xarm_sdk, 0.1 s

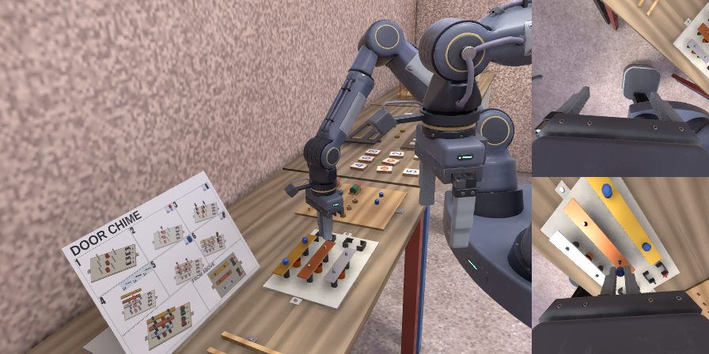R 469 -141 84, 0 0 -100, 42 -91 0, 14. L 350 304 359, 0 0 -100, 0 -100 0, 110. Base. Camera 561 829 651, 5 -92 -38, -100 -1 -9
right.set_servo_cartesian([468.7, -140.7, 83.8, 180.0, 0.3, 25.1])
right.set_gripper_position(105)
left.set_servo_cartesian([349.9, 303.6, 358.5, -180.0, 0.1, 0.0])
left.set_gripper_position(850)
base.move(0.0, 0.0, 0.0)

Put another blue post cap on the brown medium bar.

right.set_servo_cartesian([472.3, -138.3, 77.6, 180.0, -0.1, 25.2])
right.set_gripper_position(0)
left.set_servo_cartesian([349.7, 303.2, 358.7, -180.0, 0.1, 0.0])
base.move(0.2, -0.1, 0.0)
